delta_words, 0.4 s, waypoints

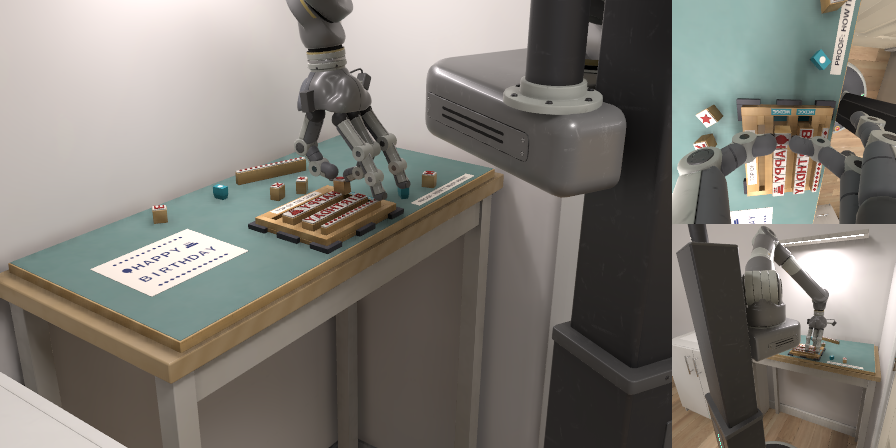R 2 459 1270, 11 99 -9, 78 -14 -61, 14, tips 0 -21 158, 30 95 176, 0 16 160, -30 94 176. Base. Camera 1387, -1 39 92, 100 1 0

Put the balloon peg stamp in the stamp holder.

R left 1 down 10 near 1 tipaway 1 tipleft 1 close 14t500505497i500500500m500492496r500501500 B500500500
